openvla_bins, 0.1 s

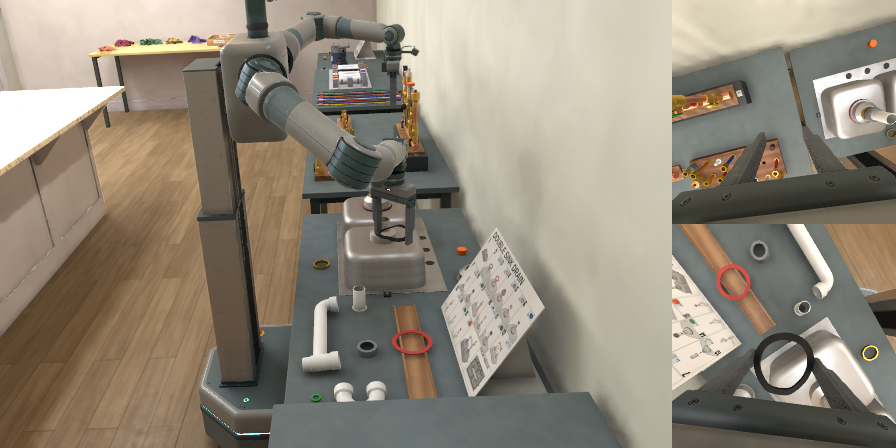R 169 32 1755, 4 91 41, -73 -26 63, 103. L 227 -483 2364, 4 91 42, -10 42 -90, 67. Base. Camera 984, -4 -91 -42

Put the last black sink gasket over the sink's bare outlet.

126 117 143 128 118 123 205 128 128 128 128 128 128 133 128 128 128
